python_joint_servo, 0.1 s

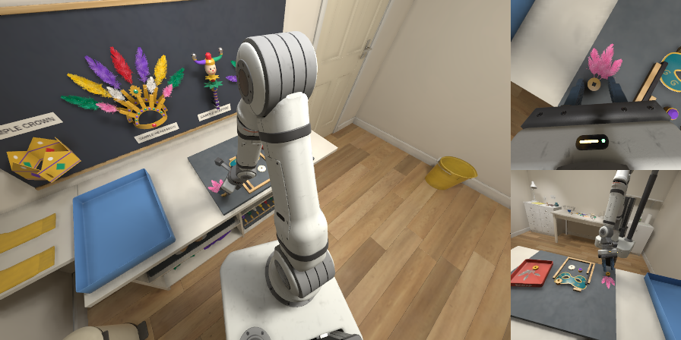R joints -12 23 141 -66 -23 -154, 450 169 68, 31 44 -84, 83 -56 1, 45. Torso joints 481. Camera -2 132 708, 62 -15 -77, -24 -97 0
arm.servo_j([-0.217, 0.410, 2.464, -1.157, -0.406, -2.690])
arm.gripper.move(0.045)
torso.move(0.481)

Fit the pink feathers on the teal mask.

arm.servo_j([-0.237, 0.430, 2.469, -1.109, -0.416, -2.735])
